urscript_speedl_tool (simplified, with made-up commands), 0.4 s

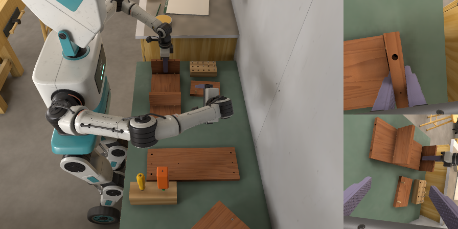R 108 954 828, -25 67 70, -1 -72 69, 121. L -45 1141 1242, 0 100 1, 0 -1 100, 18. Base. Camera 1180, -1 78 62, 100 1 0

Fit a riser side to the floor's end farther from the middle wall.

right: speedl(in_tool([0.000, 0.000, 0.000, 0.00, 0.00, 0.00]), a=5)
right: rq_move(13)
left: speedl(in_tool([0.001, 0.004, -0.005, 0.01, 0.03, 0.00]), a=5)
left: rq_move(140)
set_base([0.000, 0.000, 0.000])
